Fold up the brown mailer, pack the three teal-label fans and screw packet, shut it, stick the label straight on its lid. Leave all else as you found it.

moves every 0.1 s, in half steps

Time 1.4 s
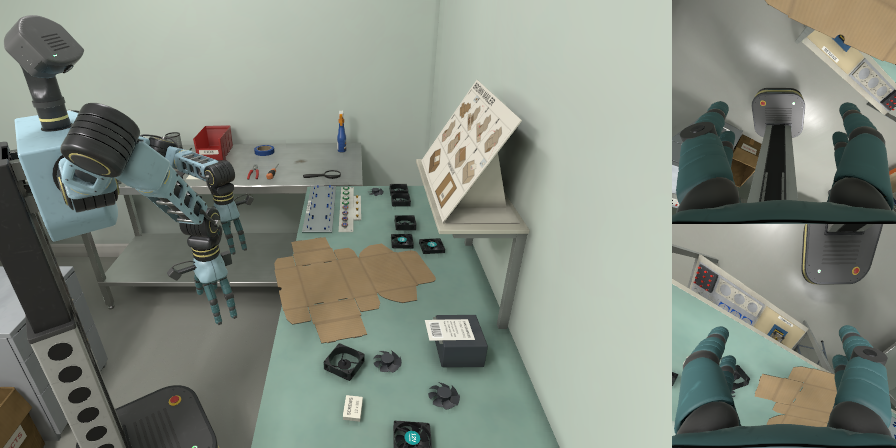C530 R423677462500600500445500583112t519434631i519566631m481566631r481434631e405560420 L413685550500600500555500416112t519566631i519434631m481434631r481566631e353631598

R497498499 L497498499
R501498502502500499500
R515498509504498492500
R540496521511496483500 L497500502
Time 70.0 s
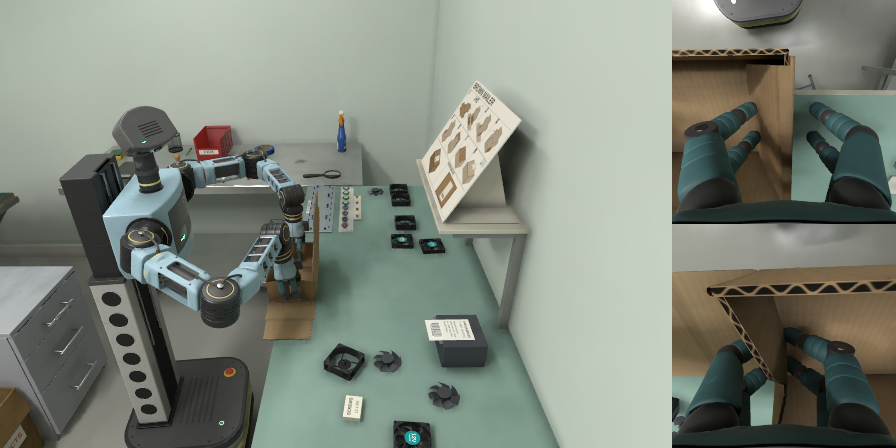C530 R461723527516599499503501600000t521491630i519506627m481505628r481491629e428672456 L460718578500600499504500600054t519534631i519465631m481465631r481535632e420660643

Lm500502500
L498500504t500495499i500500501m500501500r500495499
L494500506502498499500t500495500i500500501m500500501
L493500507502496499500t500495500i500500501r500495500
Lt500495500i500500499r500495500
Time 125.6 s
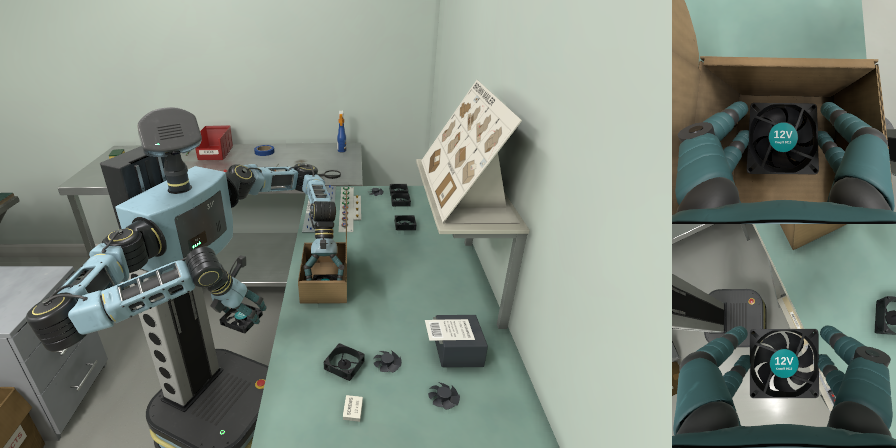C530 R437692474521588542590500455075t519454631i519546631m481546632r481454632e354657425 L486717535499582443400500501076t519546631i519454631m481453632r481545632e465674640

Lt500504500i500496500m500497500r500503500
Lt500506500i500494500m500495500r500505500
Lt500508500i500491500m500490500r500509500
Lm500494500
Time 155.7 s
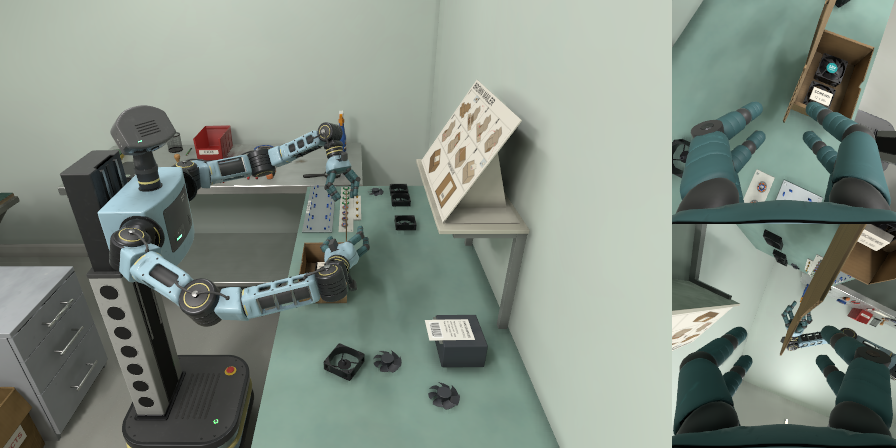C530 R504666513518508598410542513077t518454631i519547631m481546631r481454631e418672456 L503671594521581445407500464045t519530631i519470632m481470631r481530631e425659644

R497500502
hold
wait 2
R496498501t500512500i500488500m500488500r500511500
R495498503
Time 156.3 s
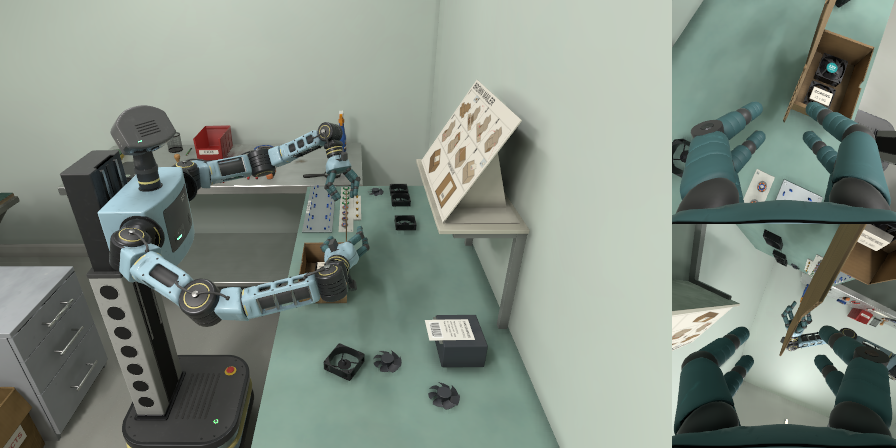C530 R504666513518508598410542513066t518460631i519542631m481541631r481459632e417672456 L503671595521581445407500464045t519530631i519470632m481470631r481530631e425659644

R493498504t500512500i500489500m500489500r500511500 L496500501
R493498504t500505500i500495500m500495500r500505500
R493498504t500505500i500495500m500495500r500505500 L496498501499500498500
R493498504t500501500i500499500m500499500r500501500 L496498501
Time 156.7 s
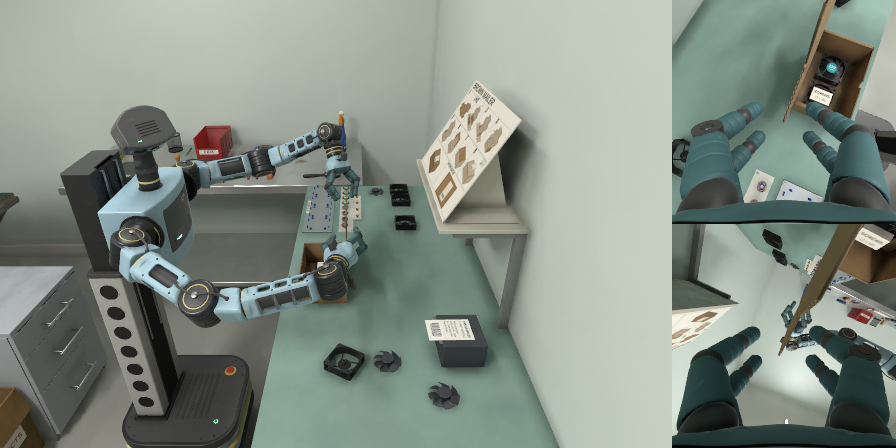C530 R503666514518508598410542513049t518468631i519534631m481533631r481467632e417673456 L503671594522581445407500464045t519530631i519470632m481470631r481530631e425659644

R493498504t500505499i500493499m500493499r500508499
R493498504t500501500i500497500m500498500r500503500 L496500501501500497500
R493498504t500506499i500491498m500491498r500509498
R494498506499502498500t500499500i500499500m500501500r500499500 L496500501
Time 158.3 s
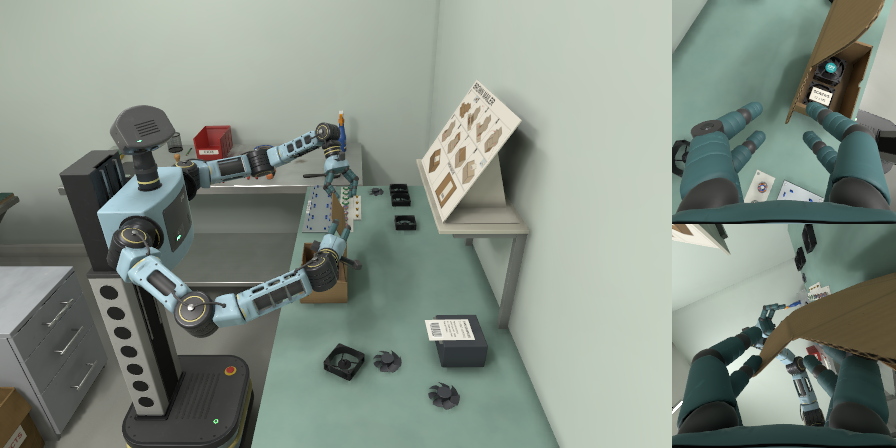C530 R497671527519508598469595498045t518470631i519531631m481530631r481466631e414680455 L502671595523580445407502465045t519530631i519470632m481470631r481530631e424660645

R479538497484494429500i500498500r500505500
R483544497487494437500r500507500
R490548499489494447500r500509499
R496550501490496459500i500503500r500511499
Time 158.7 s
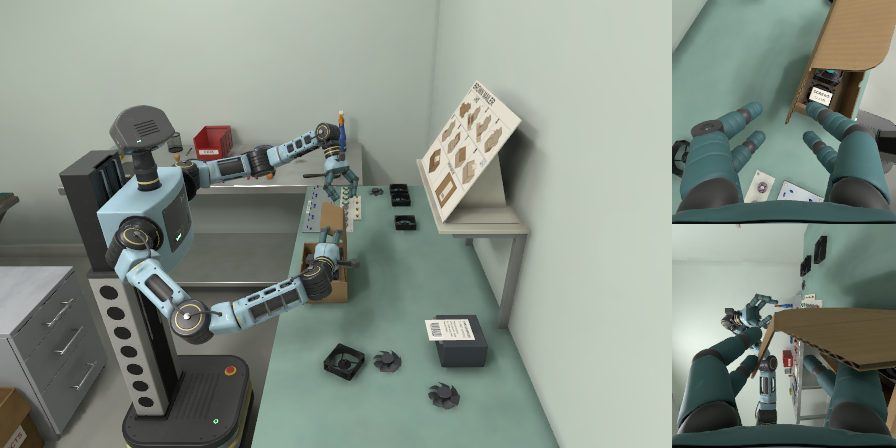C530 R494677526519508598503600492041t518470631i519527631m481530631r481462632e411685454 L502671594523580445407502465045t519530631i519470632m481470631r481530631e424660645

R501544502493498471500i500503501r500514499
R501536502495498482500r500515498
Rt500502500i500499500m500498500r500506499
R500512500497500499500t500509498i500492498m500490498r500506498
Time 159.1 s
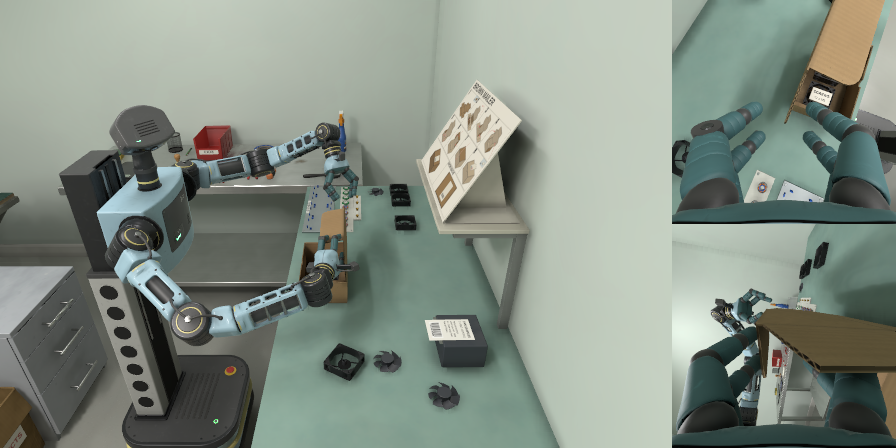C530 R494681526519508598514598489042t518467631i519525630m481529631r481467631e410688455 L502671594523580445407502465045t519530631i519470632m481470631r481530631e424660645

R501492502500502512500t500516497i500487497m500482496r500511498
R503474501504502524500t500518496i500486496m500481495r500516497
R510452501508504541500t500513498i500492498m500490497r500511498
R518440495509504554500t500506499i500499500m500501501r500501500
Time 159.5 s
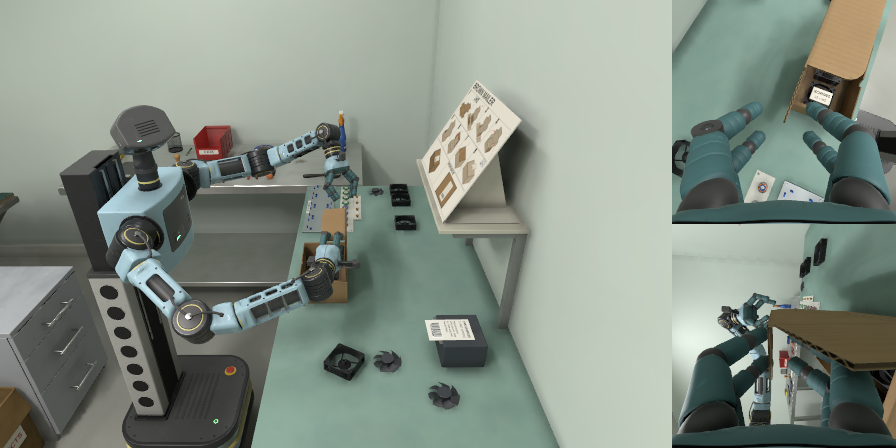C530 R495676527519508598500600492018t518478629i519513627m481512627r481476630e411686454 L503671595523580445407502464045t519530631i519470632m481470631r481530631e424660645

R521444470510504551500t500506500i500499501m500502502r500502500
R516456441508504541500t500503501i500501501m500503502
R508472411501504523500t500490502i500519503m500516503r500495501
R499484397494504509500i500522503r500493502
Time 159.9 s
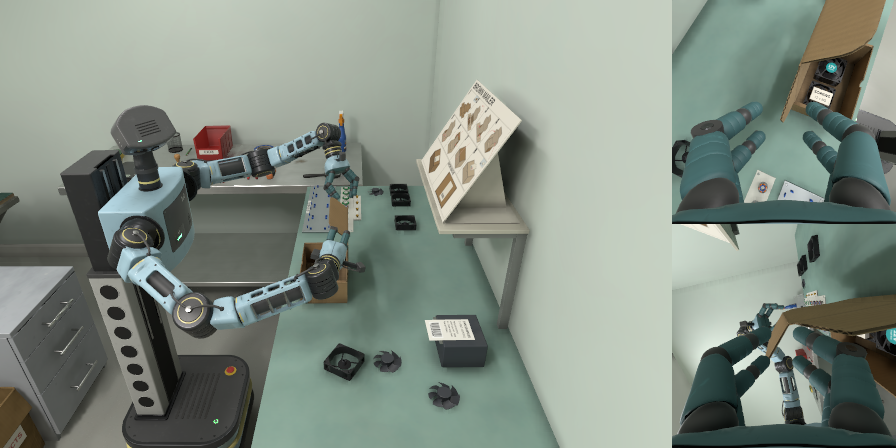C530 R499670517519510598479598495030t518476631i519522630m481521630r481474631e413680454 L503671595523580445407502465045t519530631i519470632m481470631r481530631e424660645

R496492421491502501500i500516502r500494501
R495496456i500505500
Ri500499500m500502500
R499498498497500499500
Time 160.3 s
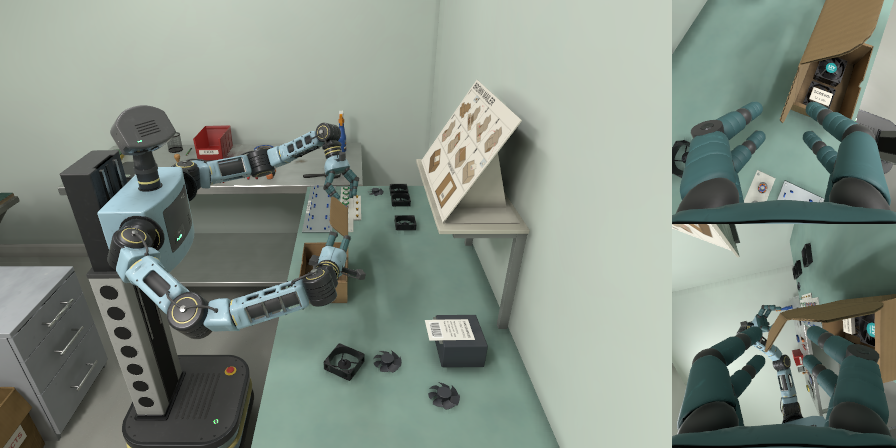C530 R498669509520513597479597491045t518470631i519531631m481530631r481470631e412677451 L503671594523580445407502465045t519530631i519470632m481470631r481530631e424660645

hold
hold
R494496492486502497500
R493494483474506493500
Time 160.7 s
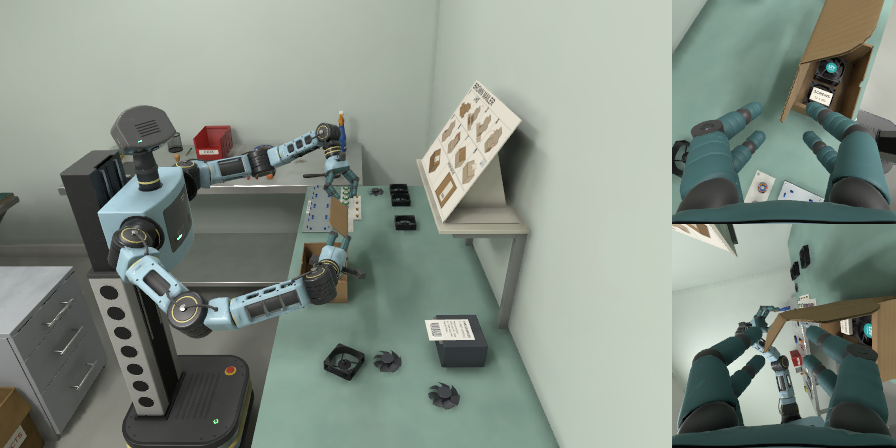C530 R498669508521517596480597488044t518470631i519531631m481530631r481470631e412677451 L503671594523580445407502465045t519530631i519470632m481470631r481530631e424660645

R492492477463508491500
R490492473457508490500 L496498501
R490492473446506483500
R491492472436500475500
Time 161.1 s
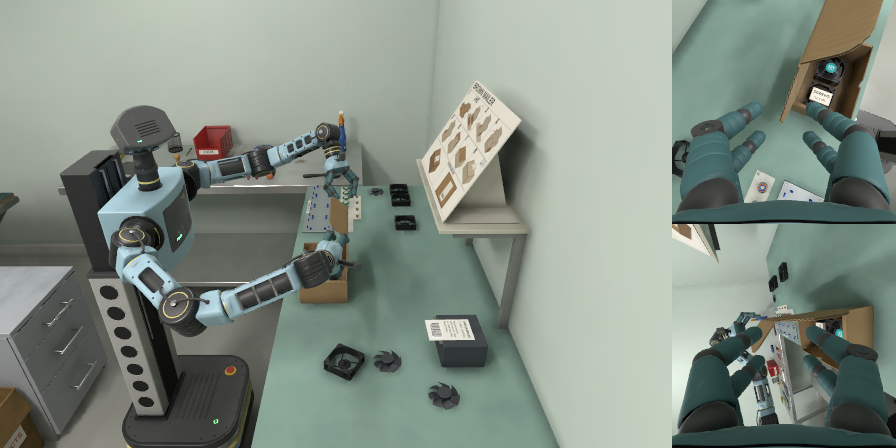C530 R497669504527539588486592464044t518470631i519531631m481530631r481470631e410671447 L502671594523580445407502465045t519530631i519470632m481470631r481530631e424660645

R497494481436482461500
R502496492444464451500
R507500503449448445500
R507502507453442443500
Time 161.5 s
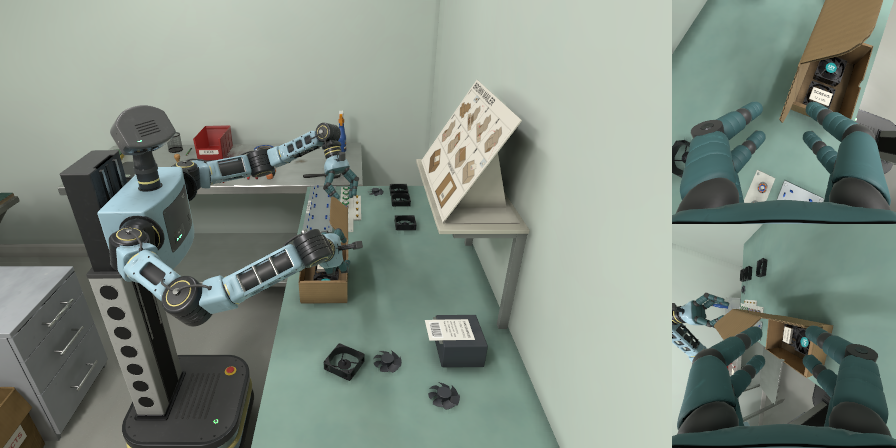C530 R498669502524558578519575437044t518470631i519531631m481530631r481470631e413665448 L503671594523580445407502464045t519530631i519470632m481470631r481530631e424660645

R507502510453440443500
R507500510454440442500
R504500509454440442500
R506502508453440440500
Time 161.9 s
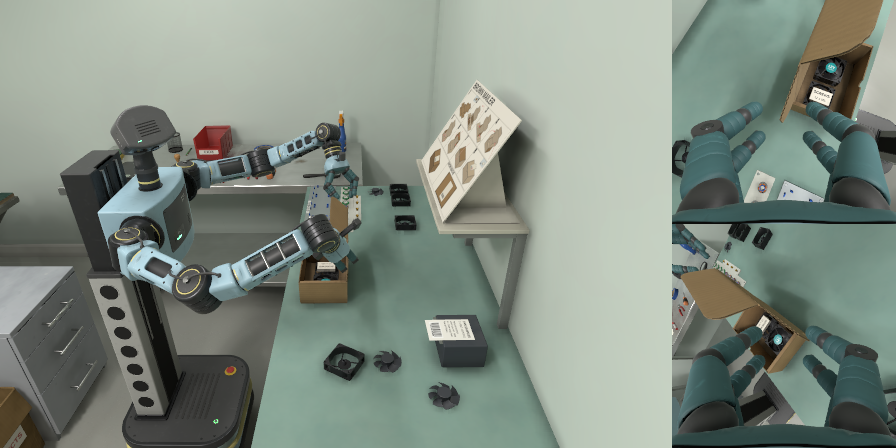C530 R499670503520570568562545436044t518470631i519531631m481530631r481470631e417661454 L502671594523580445407502465045t519530631i519470632m481470631r481530631e424660645

R506502508453440440500
R504502509453440443500
R503500508461448452500
R502500506469460463500
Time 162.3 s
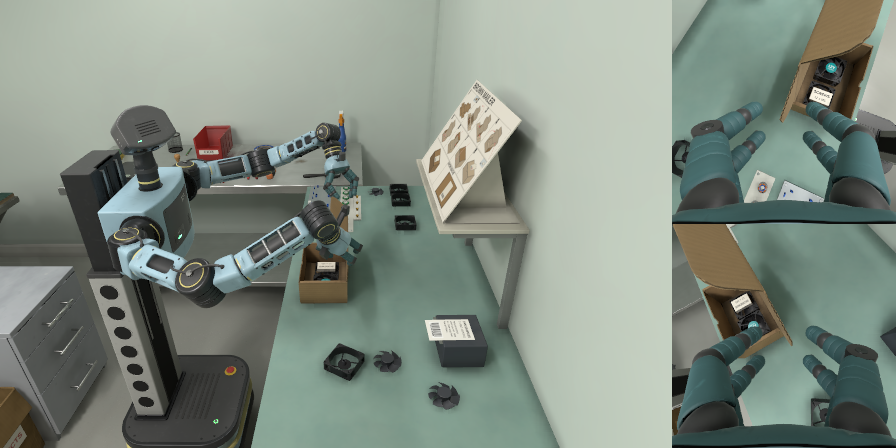C530 R501671504523579557588507454044t518470631i519531631m481530631r481470631e419658456 L502671594523580445407502465045t519530631i519470632m481470631r481530631e424660645

R501500504482474476500
hold
hold
R497498499499500498500
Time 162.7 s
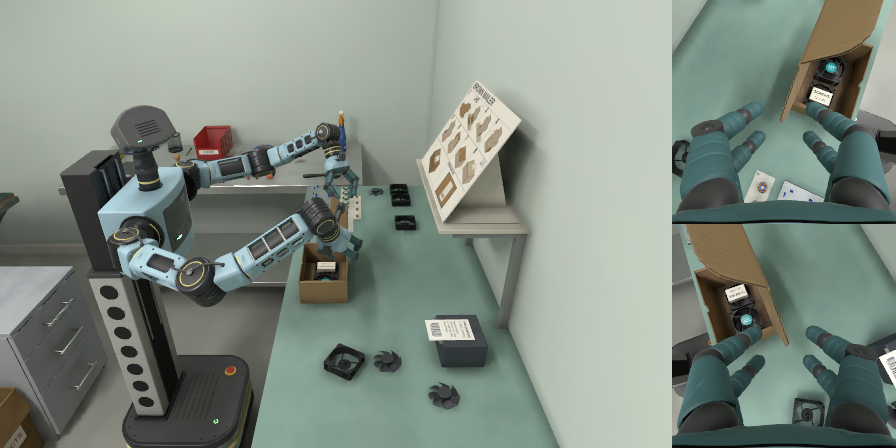C530 R501671505525580554592497461044t518470631i519531631m481530631r481470631e419658456 L503671594523580445407502465045t519530631i519470632m481470631r481530631e424660645

hold
hold
hold
R500514512499500503500 L499512491
R504528524501500504500 L501528480501498504500
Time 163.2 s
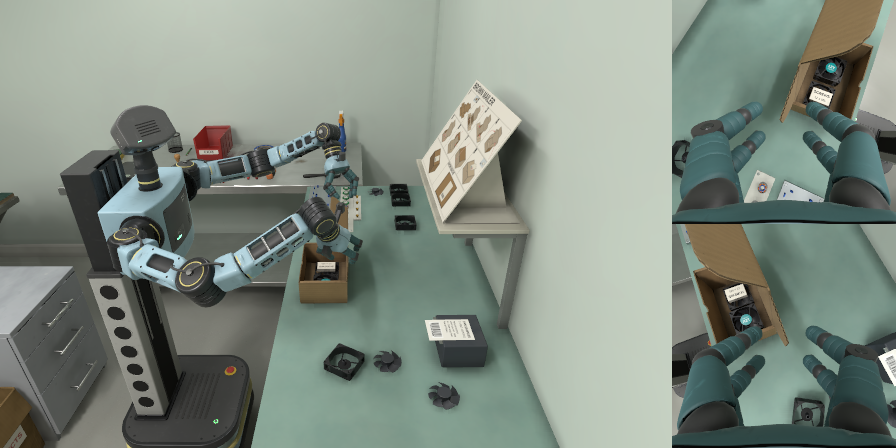C530 R501671505525580554592497461044t518470631i519531631m481530631r481470631e419658456 L503671594523580445407502464045t519530631i519470632m481470631r481530631e424660645

R508548538501500509500 L507548467500498507500
R513558544501500509500 L509558458501500509500
R511556543499500510500 L508558461501500509500
R509546535500500507500 L505546468500500507500
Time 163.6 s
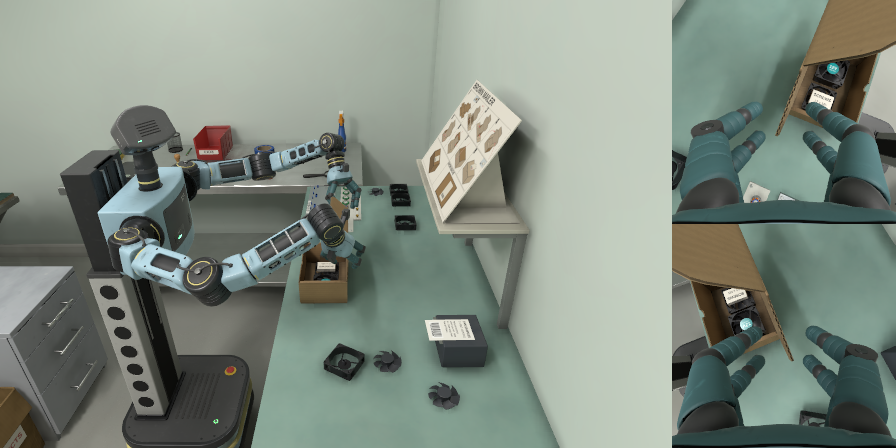C530 R503679511521581554592502461044t518470631i519531631m481530631r481470631e422660461 L504680588519581445407498464045t519530631i519470632m481470631r481530631e426663642

R501528523 L501528480
hold
hold
R498500501500500500500
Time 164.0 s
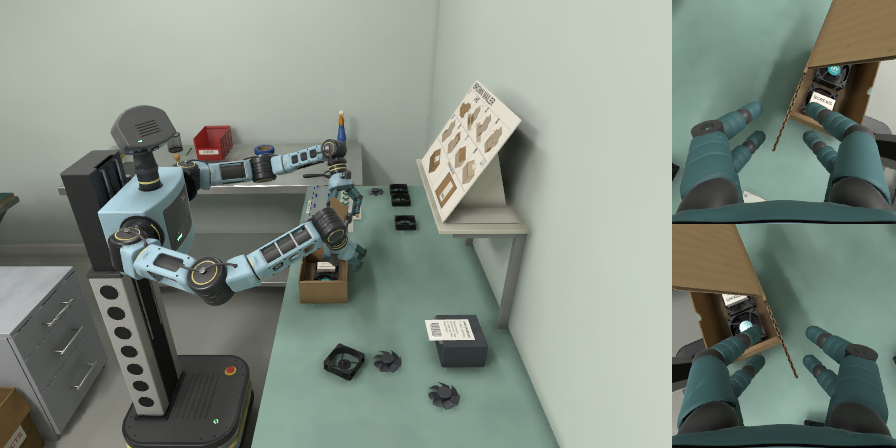C530 R503683514519582554592504461044t518470631i519531631m481530631r481470631e423661462 L505683586518582445407496464045t519530631i519470632m481470631r481530631e426664640

hold
hold
hold
Rt500505500i500495500m500495500r500505500 Lt500494500i500506500m500505500r500495500
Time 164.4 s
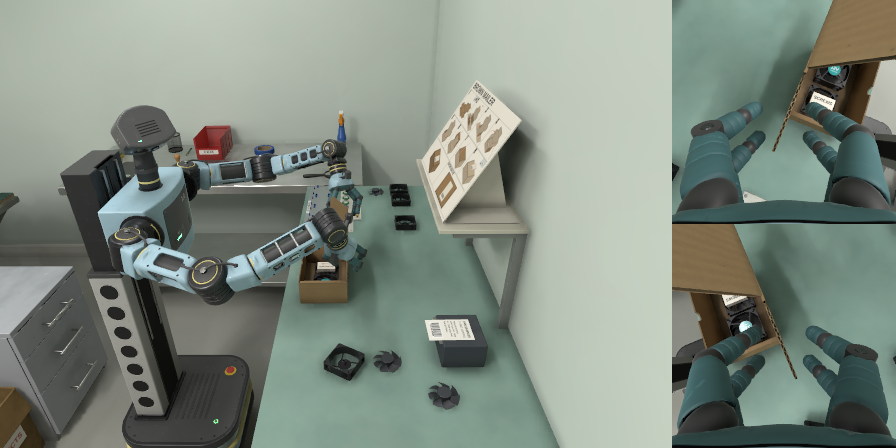C530 R504683514519582554592504461044t518470631i519530631m481530631r481470631e423661463 L505683586518582445407496464044t519530631i519470632m481470631r481530631e426664640

hold
Rt500505500i500495500m500495500r500505500 Lt500494500i500506500m500505500r500495500
Rt500505500i500494500m500495500r500505500 Lt500494500i500506500m500505500r500495500
Rt500505500i500494500m500495500r500505500 Lt500494500i500506500m500505500r500495500
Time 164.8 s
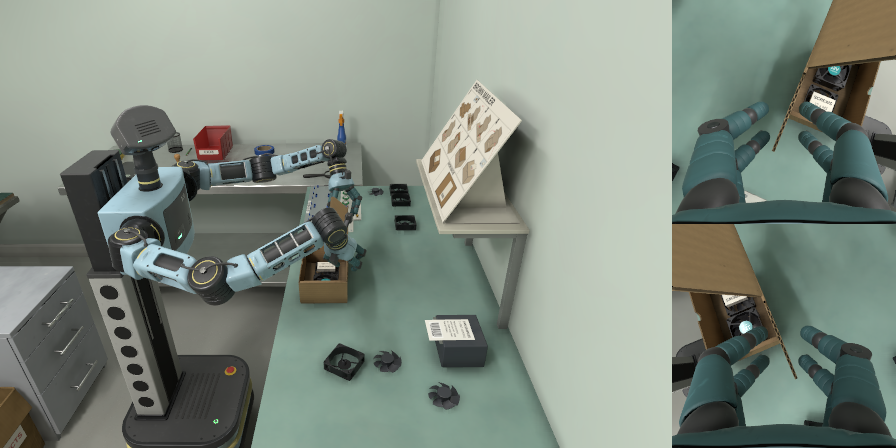C530 R504683514519582554592504461031t518477631i519524631m481524631r481476631e423661463 L505683586518582445407496464029t519522631i519477632m481477631r481524631e426664640

Rt500505500i500494500m500495500r500505500 Lt500494500i500506500m500505500r500495500
Rt500505500i500494500m500495500r500505500 Lt500494500i500506500m500505500r500495500
Rt500505500i500494500m500495500r500505500 Lt500494500i500506500m500505500r500495500
Rt500505500i500494500m500495500r500505500 Lt500494500i500506500m500505500r500495500
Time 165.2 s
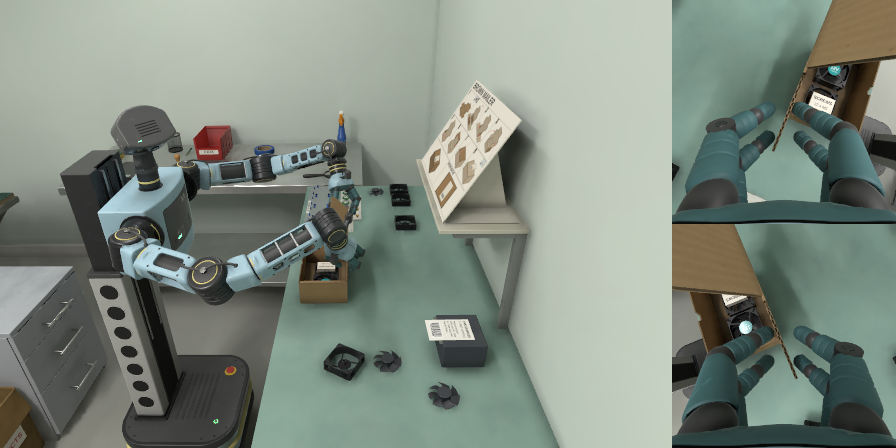C530 R504683514519582554592504461018t518483631i519517631m481518631r481481631e423661463 L505683586518582445407496464015t519515632i519484632m481482631r481518631e426664640

Rt500505500i500494500m500495500r500505500 Lt500499500i500506500m500505500r500495500
Rt500505500i500494500m500495500r500505500 Li500506500m500505500r500495500
Rt500505500i500494500m500495500r500505500 Li500506500m500500499r500495500
Rt500500499i500494500m500500499r500505500 Li500506500m500499500r500495500
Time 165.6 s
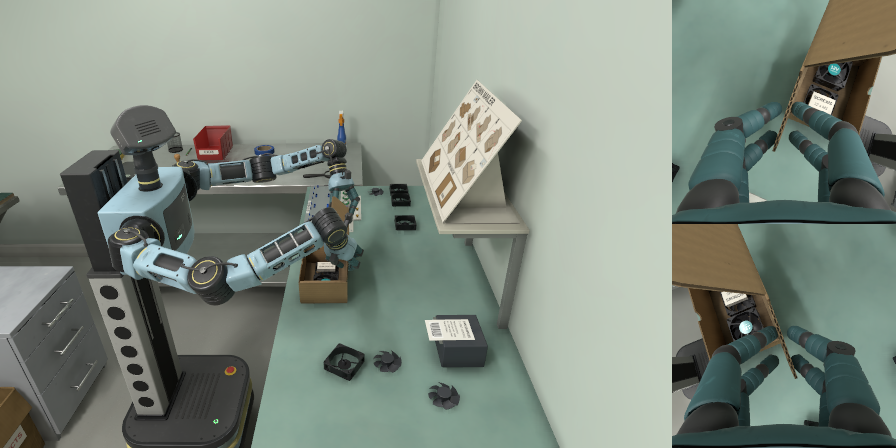C530 R504683514519582554592504461007t518487632i519510631m481515632r481487631e423661463 L505683586518582445407496464008t519515632i519491632m481485631r481513631e426664640

Rt500499500i500494500m500501500r500505500 Li500506500r500495500
Ri500495500r500505500 Lr500495500
Rr500505500 Lr500495500
R496498501r500505500 Lr500495500
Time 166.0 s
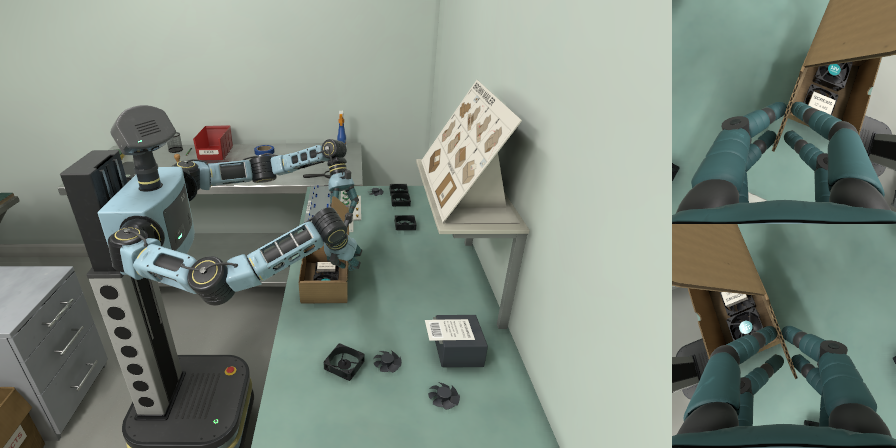C530 R504683514519582554592504461003t518485632i519505631m481516632r481493631e423661463 L505683586518582445407496464004t519515632i519495632m481484631r481507631e426664640

Rt500510496i500487493m500486494r500512494 Lt500490496i500513493m500514495r500488494
Rt500518492i500475485m500473487r500523486 Lt500481491i500525484m500526487r500478486
Rt500524487i500469477m500466480r500528479 Lt500476487i500532476m500533480r500472479
R493498500500502500500t500522488m500470482 L491498501500498500500t500478488m500530482r500474481
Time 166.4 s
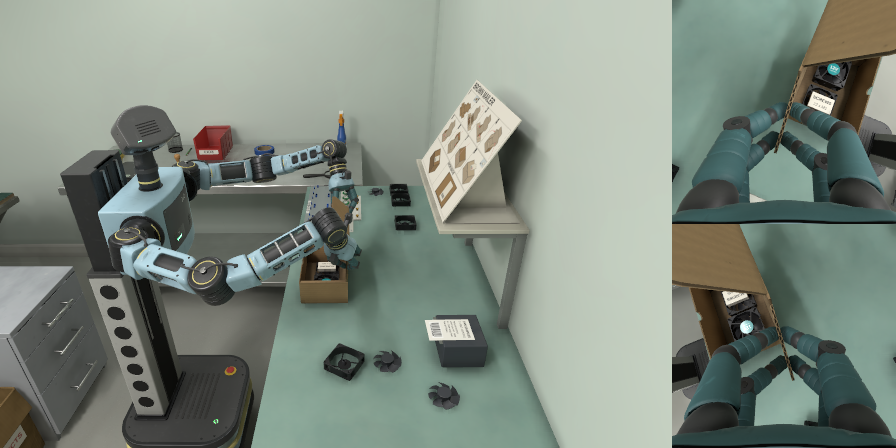C530 R503683514519582554592504461000t518489630i519502630m481511630r481498629e423661463 L505683586518582445407496464000t519511630i519498630m481489630r481502629e426664640

R482496502500506500500 L480496499500494500500t500479489
R472496504500518500500r500526481 L472496497503482501500
R465496509498536501500 L467496493503464501500
R466496513497554499500 L465498487503448501500
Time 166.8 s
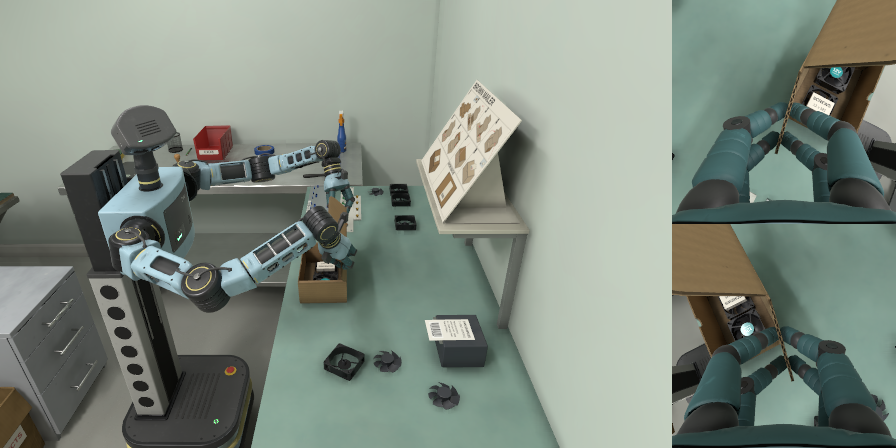C530 R500683515526582551587504450000t518489630i519502630m481511630r481498629e420663458 L501683585524582449412497453000t519511630i519498630m481489630r481502629e424666644

R469498518497562499500 L467498483502438499500
R472498523499566498500 L470498477502434499500
R473498528499566498500 L472498473502434499500
R475498531501566497500 L473500470501434497500
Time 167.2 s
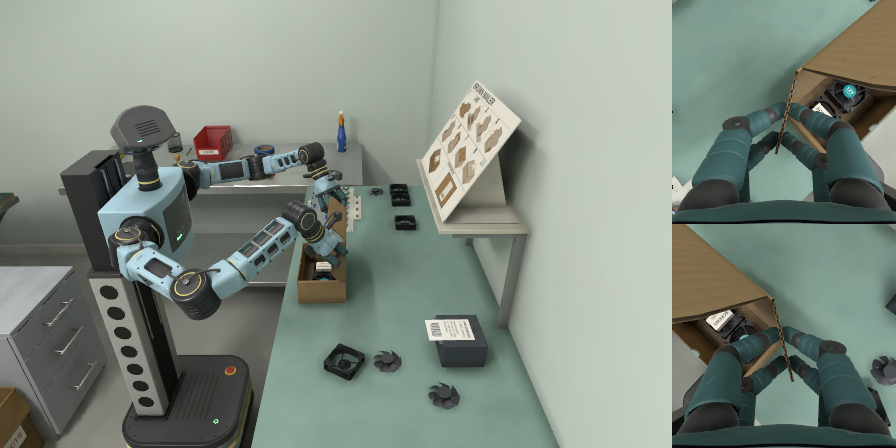C530 R496683517543583536562502422000t518491629i519503631m481511630r481498629e416663452 L497683583541583463435498424000t519510629i519497631m481489630r481502629e421667650

R475498535499566496500t501519490 L474500467499434496500
R475500538499564491500 L472502465499434491500
R475502538500564486500 L472502465498436487500t500482491r500474481
R474504536502562482500t500516491i500467476 L472504465498438482500
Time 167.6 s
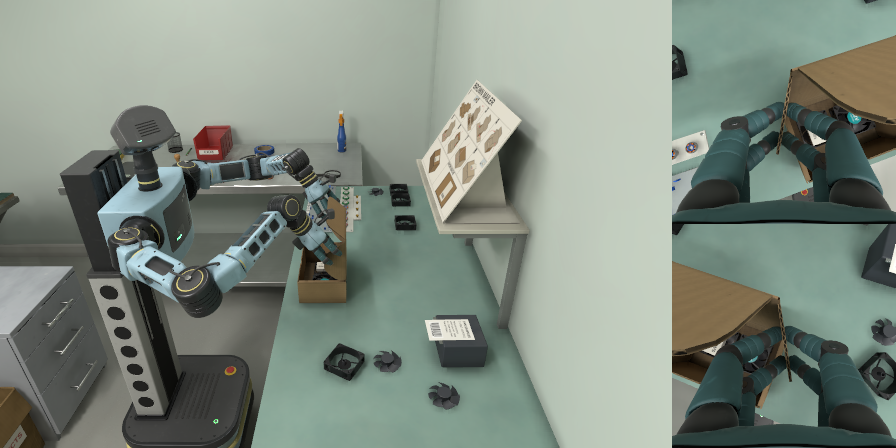C530 R493683521557581517529500404000t519493629i519506631m481510630r481498629e417661453 L494684580556581481468500405000t519508629i519495631m481490630r481502629e421667649

R472508538503560479500 L471506464497440478500
R471510536504558473500 L471510464495442474500
R470516534505554468500t500515492i500466475r500528480 L469516468494446468500
R464524529506542458500 L464524474491458458500t500485492i500535475
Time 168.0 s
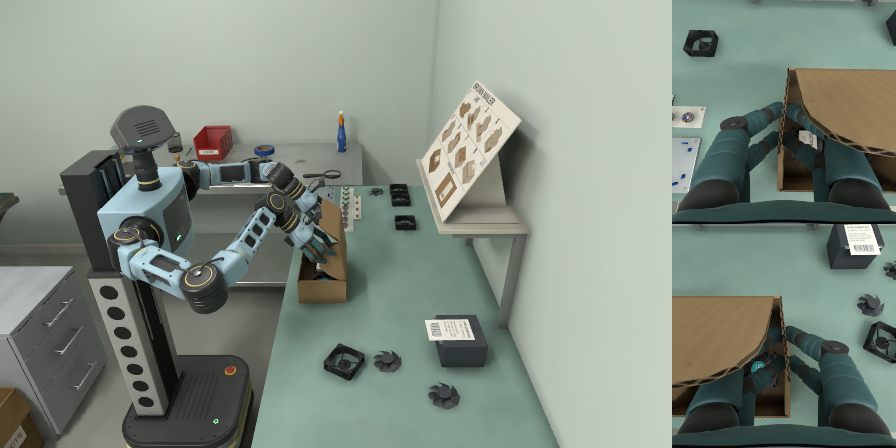C530 R489685524571571497495501400000t519493629i519506631m481510630r481497629e420662457 L489685576570571501502499400000t519507629i519494632m481490630r481503629e424668644

R459534522504524447500 L457532483494476447500
R457538514501510444500r500527481 L456536488497490445500e484530520
R462536511499500451500 L463534491499500451500e487504523
R473528510499496465500 L473526492500502464500i500536474e495480518
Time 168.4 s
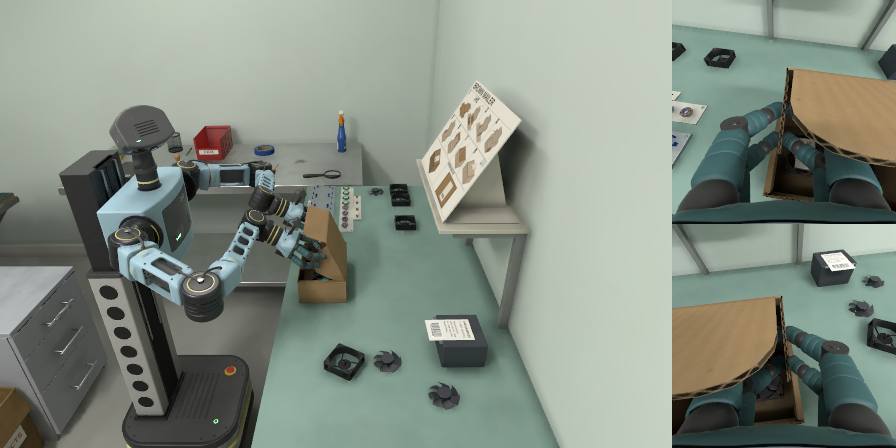C530 R483690526587548492488505401000t519494629i519506631m481510629r481497629e418668456 L483690575588548506510495401000t519507629i519494632m481490630r481503629e422672646

R484518508498496479500 L484516494
Rt499513493i500464474m500473483
L497502495502504496500
R500502507 Lt500486492i500537472m500527483r500472480
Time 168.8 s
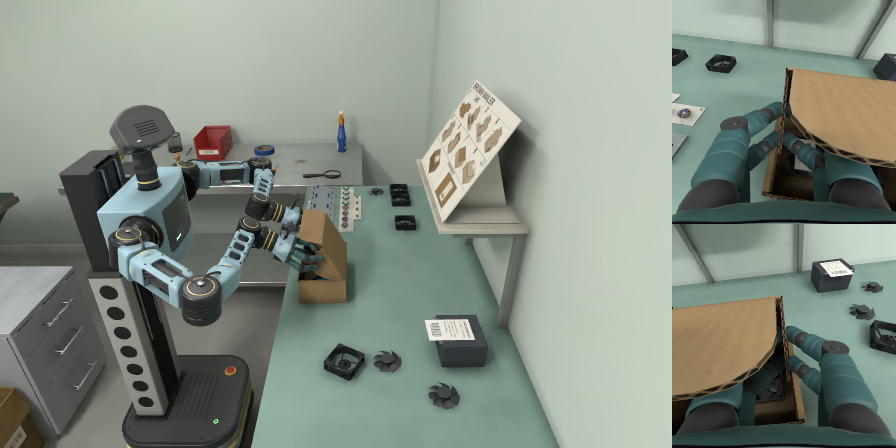C530 R481691526590542492488506401000t519494629i519507631m481510629r481497629e417670455 L482691575590542506509494401000t519507629i519494632m481491630r481503629e422670647

hold
Ri500464473r500528479
Lt500490495i500529481m500521489r500479487
Rr500527480 Lt500496498i500511495m500507497r500492496
Lt500501500i500499500m500499500r500501500
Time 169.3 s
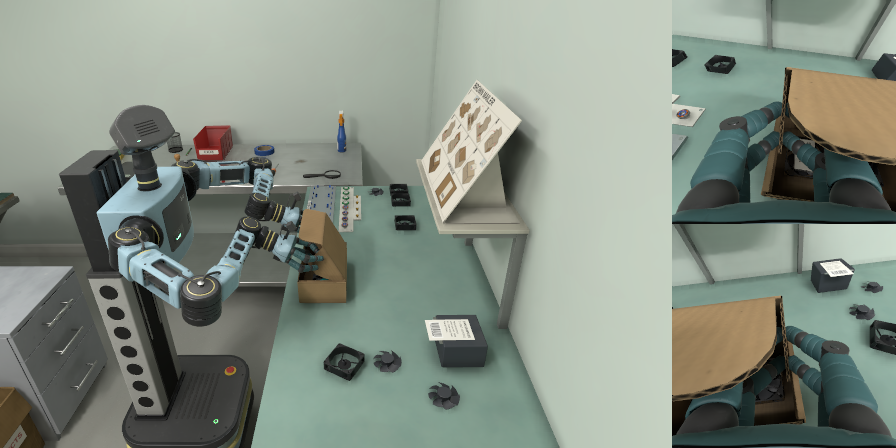C530 R481691526590542492488507401000t518494629i519506631m481510629r481497629e417670455 L482691574591542505508494401000t519507629i519492632m481490630r481504630e422669647

Lt500503500i500497500m500497500r500503500
Rm500473484r500528479 Lt500506500i500497499m500495500r500504500
Lt500507501i500491498m500492500r500511500
Lt500506502i500492498m500491501r500510501
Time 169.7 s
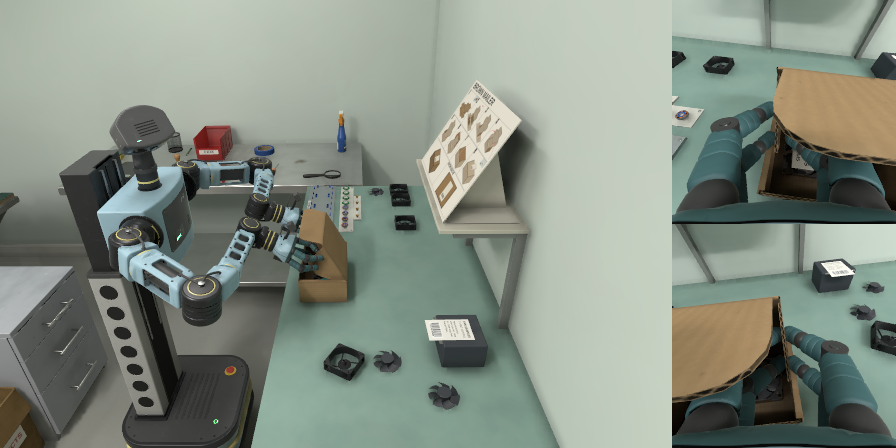C530 R482691526590542492489506401000t518493629i519505631m481510630r481497629e417670455 L482691574591542505508495400013t519513629i519484632m481482630r481511630e422669647

Lt500505502i500493498m500492501
L498498501i500498499
L490494507503506501500i500501500m500498500r500502501
Rt500514493i500465472 L479488512507514503500i500503500
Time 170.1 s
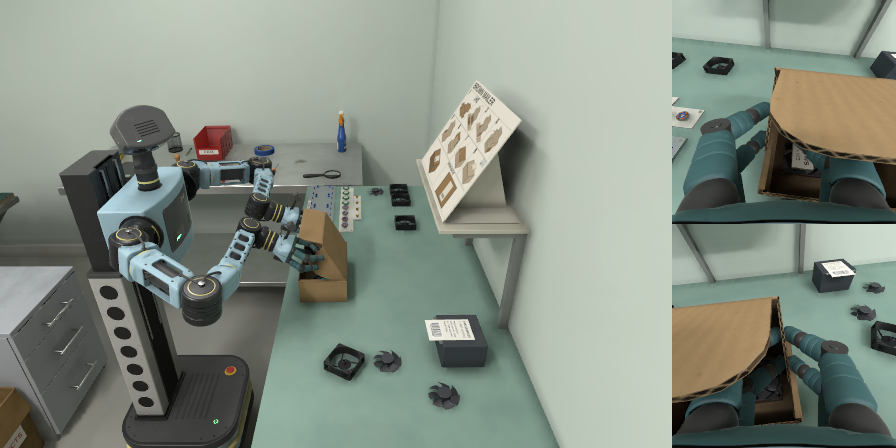C530 R482691526590542493489506401000t518492629i519505631m481510630r481497629e417670455 L482691574591542504506496400021t519517631i519480631m481476631r481516631e422669647

L465480520508522509500m500502500
L459474529510528515500i500502500m500505500
L463468546509534528500m500507500
L473466561509542539500
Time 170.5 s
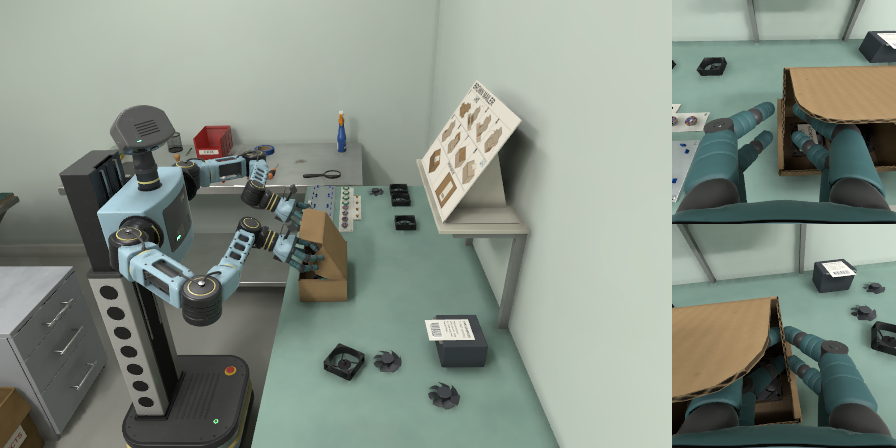C530 R482691526590542493489506401000t518492629i519505631m481510630r481497629e417670455 L476687579585551492490501400018t519517631i519483631m481481631r481517631e416665656

L492468575511550550500
L513470578514560553500
L538474561516568547500
L561478539518576541500
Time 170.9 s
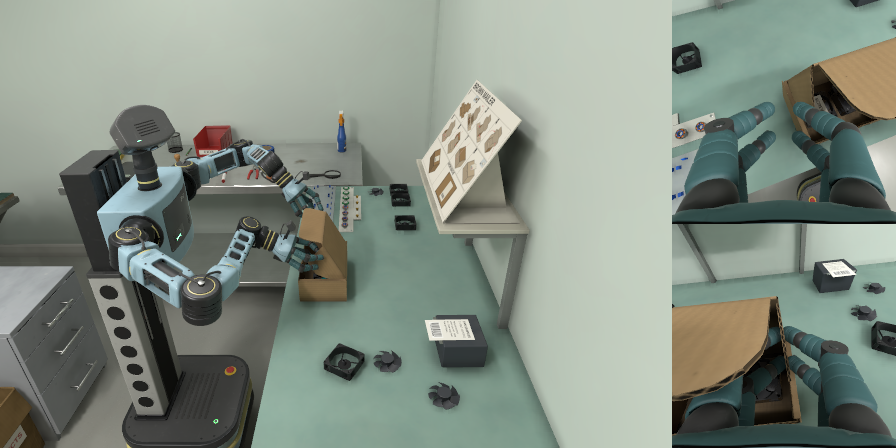C530 R481691526590542493489506401000t518492629i519505631m481510630r481497629e417670455 L478684590561574474458503409018t519517631i519483631m481483631r481517631e404659668

L576484522519580533500
L582488508520582530500
L587492486521584525500
L590496458520584520500
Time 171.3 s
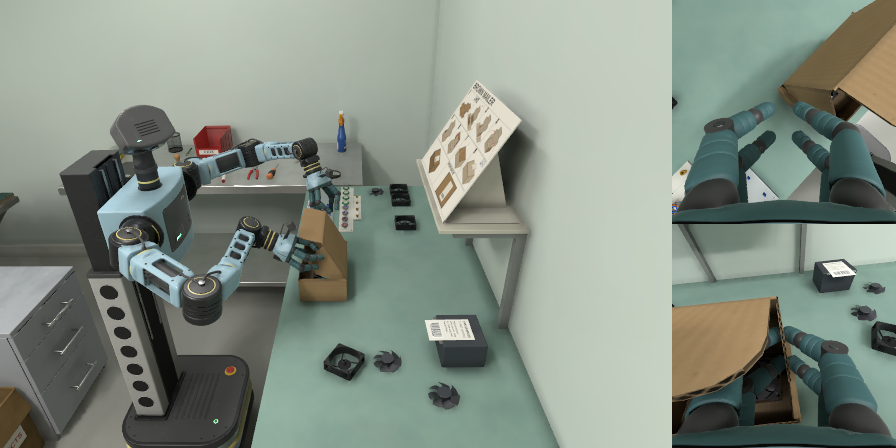C530 R481691527590542493489506401000t518492629i519505631m481510630r481497629e417670455 L491683591532587461422501438018t519517631i519483631m481483631r481517631e414656660

L581502427519576514500
L569508404515562509500
Rt500514493i500465472 L544512385512540504500
L526518375
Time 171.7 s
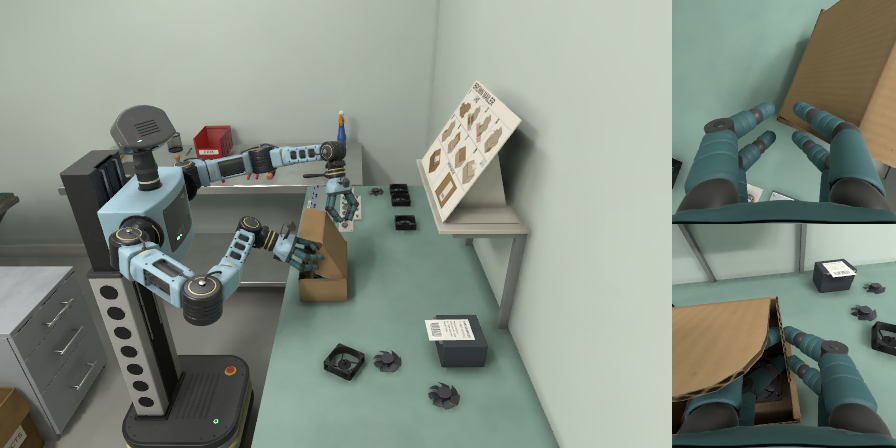C530 R481691527590542493489506401000t518492629i519505630m481510630r481497629e418670456 L502684575512591460406499467018t519517631i519483631m481483631r481517631e428653635

L511520375
L503522388
L497520423
L491516461
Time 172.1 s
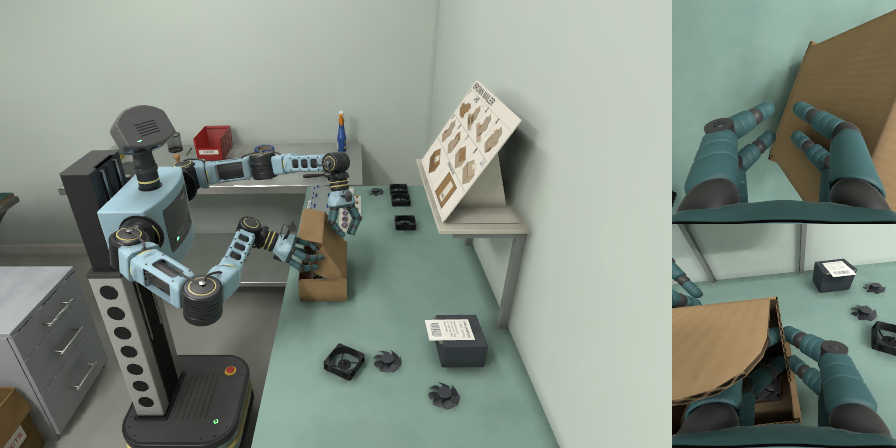C530 R481691526590543493490506401000t518492629i519504630m481510630r481497629e418670456 L503687559512592461405499469018t519517631i519483631m481483631r481516631e432652619

L491512487
Lr500502500
Lr500503500
Ri500465471
hold
Lr500504500
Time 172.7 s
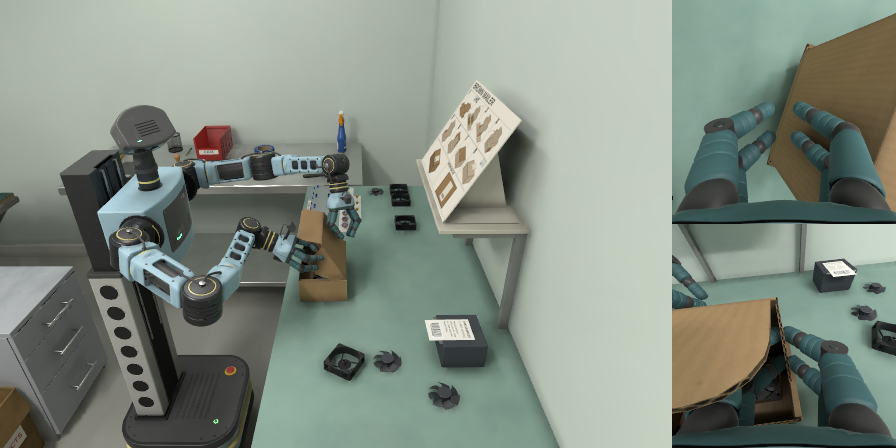C530 R481692526590542493490506401000t518492629i519504630m481510630r481497629e417670455 L503688558511591461405499469018t519517631i519483631m481483631r481516631e432653619

Rt500507497i500480488m500486493r500516491
Rt500501500i500501500m500499500r500501500
Rt500498500i500502500m500502500r500498500
Rt500496500i500504500m500504500r500496500
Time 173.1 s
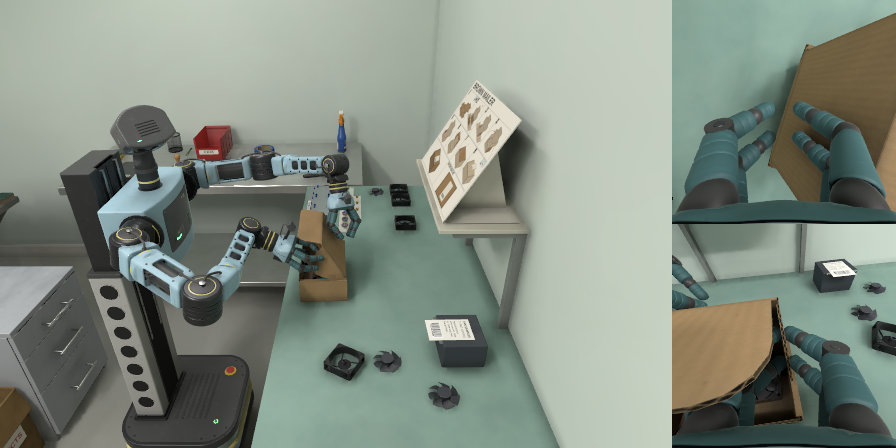C530 R481692527590542493490505401000t518491630i519507631m481513631r481496630e417670455 L503688558512591461405499469018t519517631i519483631m481483631r481518631e432653619

Rt500493500i500510499m500506499r500489500
Rt500492501i500511500m500507500r500488501
Rt500496501i500508500m500503501
Rm500500501
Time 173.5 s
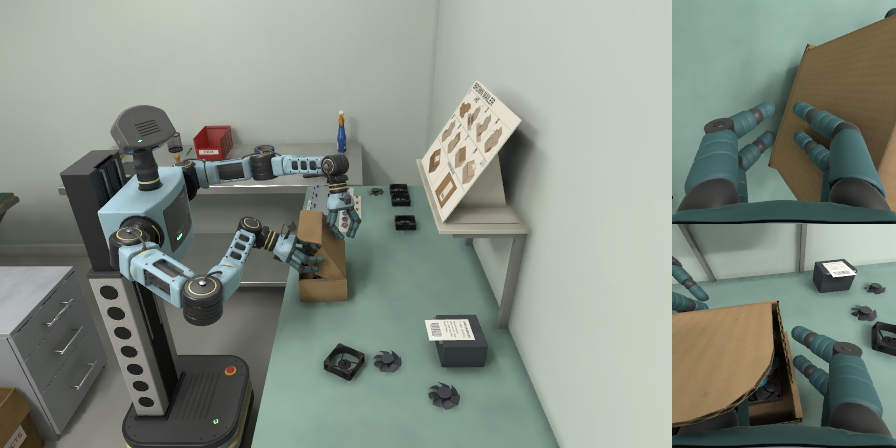C530 R482691527590542493490505401017t518483630i519517631m481518630r481485630e418670456 L503688558512591462405499469018t519517631i519483631m481483631r481519631e432653619

R491494501497496499500t500500501 Lr500500501
R481490500494488502500
R468480495493480507500 Lr500499500
R456472488491472515500 Lr500499500
